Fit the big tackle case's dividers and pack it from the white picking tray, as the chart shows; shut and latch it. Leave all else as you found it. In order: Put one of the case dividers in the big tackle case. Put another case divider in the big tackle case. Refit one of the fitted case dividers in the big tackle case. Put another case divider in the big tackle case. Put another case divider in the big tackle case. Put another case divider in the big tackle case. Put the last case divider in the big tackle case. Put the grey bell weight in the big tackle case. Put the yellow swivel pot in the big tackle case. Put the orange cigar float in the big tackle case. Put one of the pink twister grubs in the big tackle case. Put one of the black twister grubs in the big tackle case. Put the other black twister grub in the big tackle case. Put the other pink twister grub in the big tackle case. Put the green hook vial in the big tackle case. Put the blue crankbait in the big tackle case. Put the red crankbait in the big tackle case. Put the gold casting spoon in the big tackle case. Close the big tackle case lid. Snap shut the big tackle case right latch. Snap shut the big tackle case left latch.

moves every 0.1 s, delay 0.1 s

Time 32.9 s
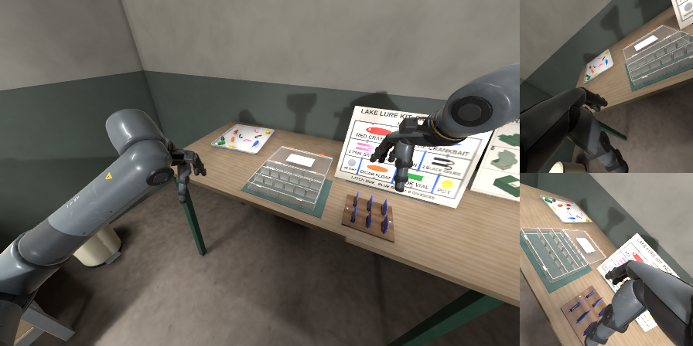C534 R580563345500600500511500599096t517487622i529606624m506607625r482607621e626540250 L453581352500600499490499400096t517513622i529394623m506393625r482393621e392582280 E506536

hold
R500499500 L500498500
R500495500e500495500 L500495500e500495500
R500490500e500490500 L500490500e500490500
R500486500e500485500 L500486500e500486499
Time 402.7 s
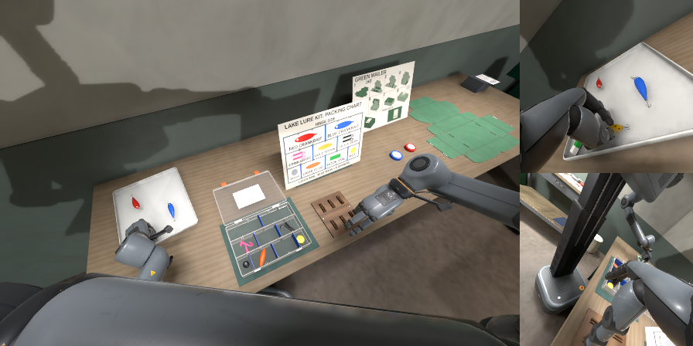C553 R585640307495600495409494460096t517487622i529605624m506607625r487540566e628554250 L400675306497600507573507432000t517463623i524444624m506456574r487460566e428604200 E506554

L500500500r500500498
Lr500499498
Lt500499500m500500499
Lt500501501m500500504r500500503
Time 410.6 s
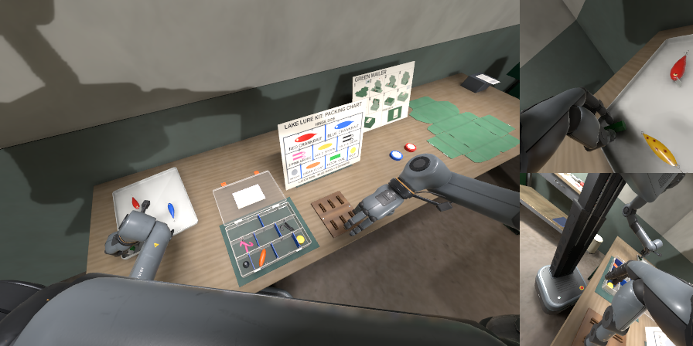C553 R584640307495600495409493460096t517487622i529605624m506607625r487540566e628554250 L385673297494600500598506520001t517466623i525441624m506456575r487460566e428612214 E506554

L500500500t500497500i500502500m500500499r500500499
Lm500500498r500500498
Lm500500497r500500497
Lt500497499i500503499m500500497
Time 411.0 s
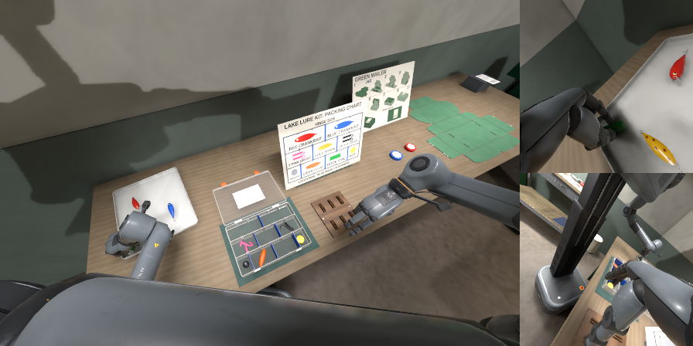C553 R584640307495600495409493460096t517487622i529605624m506607625r487540566e628554250 L385673297494600501598506520000t517466624i525441625m506456573r487460565e428612214 E506554

Li500502499
Lt500498500
Li500501500
Li500502500m500500501
Lt501498499
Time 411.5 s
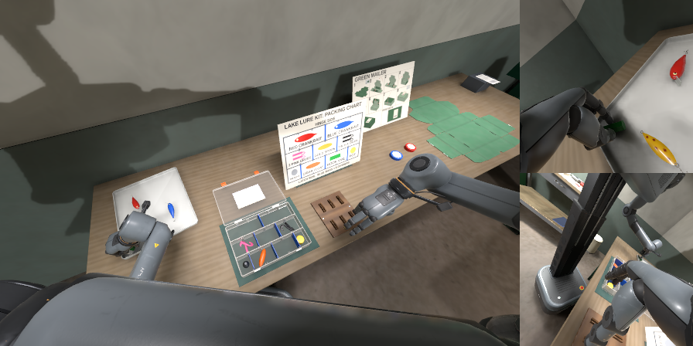C553 R584640307495600495409493460096t517487622i529605624m506607625r487540566e628554250 L385673297494600501598505520000t516465624i525441625m506456571r487460564e428612214 E506554

Lt501499499
L501501501i500501500r500500501
L502501503
L505501506t500499500m500500501
L507501508
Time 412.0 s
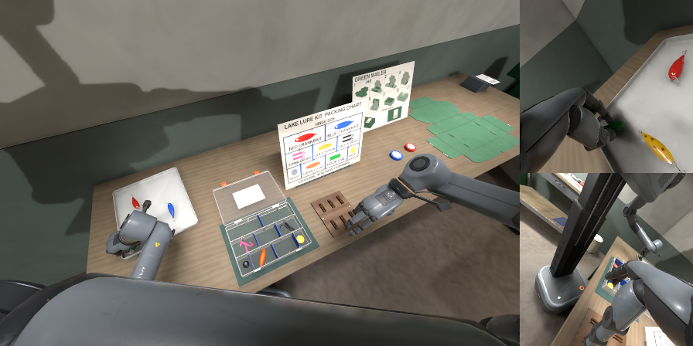C553 R584640307495600495409493460096t517487622i529605624m506607625r487540566e628555250 L386673298494600500598506520000t517465623i525441625m506456572r487460564e428612215 E506554

L508501509r500500501
L508500509m500500501
L505495506
L502491502
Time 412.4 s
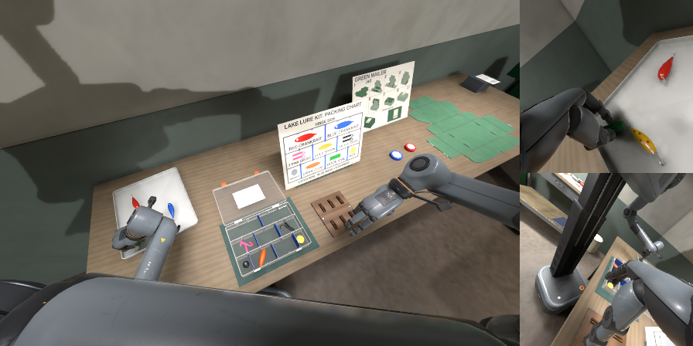C553 R584640307495600495409493460096t517487622i529605624m506607625r487540566e628554250 L389673301494600501598505520000t517465624i525441625m506456573r487460565e429614218 E506554

L500492500t500501500
Lt500502500i500499500m500500501r500500501
hold
Lm500500501r500500501
hold
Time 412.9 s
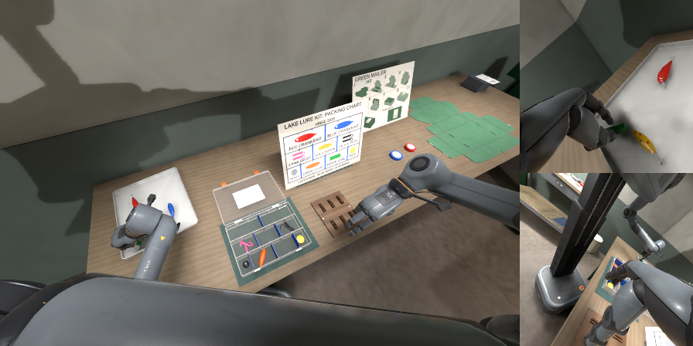C553 R584640307495600495409493460096t517487622i529605624m506607625r487540566e628554250 L389671301494600500598505520002t517467623i525441625m506456574r487460566e430614218 E506554

hold
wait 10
L500498500
L500488498t500501500i500499500
L500478496500500498500
